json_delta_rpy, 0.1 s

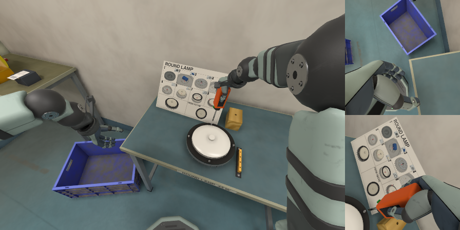R 575 -243 1089, 1 0 -100, 100 -2 1, 35, tips 14 15 104, 18 63 105, 3 62 105, -11 62 102. L 457 204 1001, 28 -71 -65, 10 -65 75, 56, tips 13 -5 104, 17 -74 105, 3 -74 105, -11 -74 102. Base. Camera 134 -4 1455, 68 -5 -73, -7 -100 0

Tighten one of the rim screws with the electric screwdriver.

{"right": {"position": {"x": -0.3, "y": 1.1, "z": -3.7}, "grip": 0.25, "thumb": {"thumb_x": -1.3, "thumb_y": 0.3, "thumb_z": 0.1}}}
